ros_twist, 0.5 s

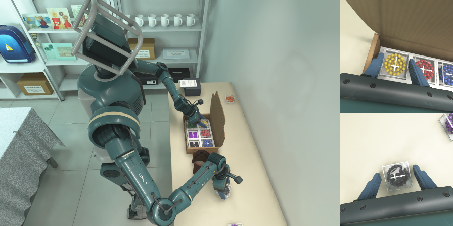R 498 -343 28, 30 -21 -93, -53 -85 2, 74. L 500 67 35, 70 -9 -71, -11 -99 1, 57. Base. Camera 183 -682 960, 10 67 -73, 99 -14 0

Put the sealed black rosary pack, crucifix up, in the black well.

right_twist: {linear: {x: 0.000, y: 0.000, z: 0.000}, angular: {x: 0.00, y: 0.00, z: 0.00}}
right_gripper: {position: 0.049}
left_twist: {linear: {x: 0.000, y: 0.000, z: 0.000}, angular: {x: 0.00, y: 0.00, z: 0.00}}
left_gripper: {position: 0.072}
cmd_vel: {linear: {x: 0.000, y: 0.000}, angular: {z: 0.000}}
